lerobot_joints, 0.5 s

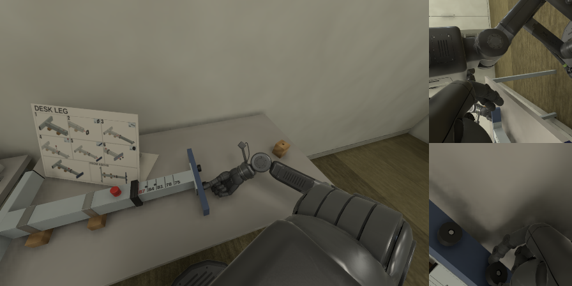R joints -24 50 9 121 94 -58 109, 329 -220 59, 32 95 2, 13 -3 -99, 7, tips 3 32 125, 27 63 126, 7 44 70, -10 42 62, -22 41 57. L joints -49 60 60 111 -46 104 31, 215 391 174, 49 -57 -66, 77 64 1, 81, tips 15 2 124, 23 -94 125, 6 -95 125, -10 -41 66, -22 -40 59. Torso joints 285. Base. Head -37 42. Camera 78 -50 579, 56 -45 -70, -61 -79 3
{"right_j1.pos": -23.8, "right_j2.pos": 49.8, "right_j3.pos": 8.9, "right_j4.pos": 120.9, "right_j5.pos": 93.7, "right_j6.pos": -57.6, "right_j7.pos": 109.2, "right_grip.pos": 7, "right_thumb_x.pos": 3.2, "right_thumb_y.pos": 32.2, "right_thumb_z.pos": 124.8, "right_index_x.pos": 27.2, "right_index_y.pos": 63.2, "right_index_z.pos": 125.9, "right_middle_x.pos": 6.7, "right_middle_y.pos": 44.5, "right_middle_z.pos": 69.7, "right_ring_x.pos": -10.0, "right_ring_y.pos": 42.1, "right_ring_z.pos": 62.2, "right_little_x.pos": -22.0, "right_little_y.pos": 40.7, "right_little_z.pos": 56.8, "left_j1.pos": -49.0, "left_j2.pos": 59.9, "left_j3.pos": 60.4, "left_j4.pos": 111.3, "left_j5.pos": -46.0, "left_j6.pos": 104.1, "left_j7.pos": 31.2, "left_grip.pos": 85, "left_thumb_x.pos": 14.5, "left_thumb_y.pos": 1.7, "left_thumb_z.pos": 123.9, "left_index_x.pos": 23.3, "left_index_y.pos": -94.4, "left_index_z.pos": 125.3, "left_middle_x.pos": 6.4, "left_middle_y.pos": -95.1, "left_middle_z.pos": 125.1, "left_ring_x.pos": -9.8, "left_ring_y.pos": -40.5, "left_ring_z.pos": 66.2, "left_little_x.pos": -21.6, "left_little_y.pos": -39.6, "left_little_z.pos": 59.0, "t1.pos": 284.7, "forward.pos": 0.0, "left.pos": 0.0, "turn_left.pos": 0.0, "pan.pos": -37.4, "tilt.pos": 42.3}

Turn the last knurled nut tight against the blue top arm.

{"right_j1.pos": -23.7, "right_j2.pos": 49.8, "right_j3.pos": 8.9, "right_j4.pos": 120.9, "right_j5.pos": 93.9, "right_j6.pos": -57.7, "right_j7.pos": 109.1, "right_grip.pos": 0, "right_thumb_x.pos": 17.2, "right_thumb_y.pos": 38.1, "right_thumb_z.pos": 121.8, "right_index_x.pos": 16.8, "right_index_y.pos": 56.0, "right_index_z.pos": 122.9, "right_middle_x.pos": 6.7, "right_middle_y.pos": 44.5, "right_middle_z.pos": 69.8, "right_ring_x.pos": -10.0, "right_ring_y.pos": 42.1, "right_ring_z.pos": 62.2, "right_little_x.pos": -21.8, "right_little_y.pos": 40.7, "right_little_z.pos": 56.9, "left_j1.pos": -49.0, "left_j2.pos": 59.9, "left_j3.pos": 60.4, "left_j4.pos": 111.4, "left_j5.pos": -46.0, "left_j6.pos": 104.1, "left_j7.pos": 31.2, "left_grip.pos": 85, "left_thumb_x.pos": 14.6, "left_thumb_y.pos": 2.5, "left_thumb_z.pos": 124.1, "left_index_x.pos": 23.3, "left_index_y.pos": -95.3, "left_index_z.pos": 125.3, "left_middle_x.pos": 6.4, "left_middle_y.pos": -95.7, "left_middle_z.pos": 125.3, "left_ring_x.pos": -9.9, "left_ring_y.pos": -40.6, "left_ring_z.pos": 66.4, "left_little_x.pos": -21.3, "left_little_y.pos": -39.5, "left_little_z.pos": 58.4, "t1.pos": 284.7, "forward.pos": 0.0, "left.pos": 0.0, "turn_left.pos": 0.0, "pan.pos": -37.3, "tilt.pos": 42.3}
